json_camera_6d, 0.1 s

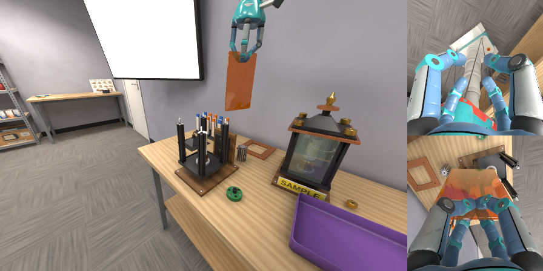R 115 -227 398, -5 91 42, -96 -16 23, 2, tips 0 -7 121, 8 0 122, 0 8 122, -7 0 122. L -372 -16 -4, -2 92 40, -44 -37 82, 35, tips 0 24 123, 24 0 123, 0 -25 123, -24 0 123. Base. Head -16 24. Camera 1167, 0 -91 -41
{"right": {"position": [0.115, -0.227, 0.398], "rotation": [-0.278, 0.394, -0.876, -0.959, -0.158, 0.233], "gripper": 0.002, "thumb": [0.000, -0.007, 0.121], "index": [0.008, 0.000, 0.122], "middle": [0.000, 0.008, 0.122], "ring": [-0.007, 0.000, 0.122]}, "left": {"position": [-0.372, -0.016, -0.004], "rotation": [-0.898, 0.162, -0.410, -0.440, -0.366, 0.820], "gripper": 0.035, "thumb": [0.000, 0.024, 0.123], "index": [0.024, 0.000, 0.123], "middle": [0.000, -0.025, 0.123], "ring": [-0.024, 0.000, 0.123]}, "base": [0.000, 0.000, 0.000], "head": [-0.281, 0.422]}

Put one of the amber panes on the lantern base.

{"right": {"position": [0.068, -0.209, 0.392], "rotation": [-0.116, 0.421, -0.900, -0.992, -0.102, 0.080], "gripper": 0.000, "thumb": [0.000, 0.018, 0.101], "index": [-0.030, 0.002, 0.080], "middle": [0.000, -0.031, 0.077], "ring": [0.030, 0.002, 0.079]}, "left": {"position": [-0.372, -0.016, -0.004], "rotation": [-0.898, 0.163, -0.409, -0.440, -0.367, 0.819], "gripper": 0.035, "thumb": [0.000, 0.023, 0.123], "index": [0.024, 0.000, 0.123], "middle": [0.000, -0.025, 0.123], "ring": [-0.024, 0.000, 0.123]}, "base": [0.000, 0.000, 0.000], "head": [-0.282, 0.422]}
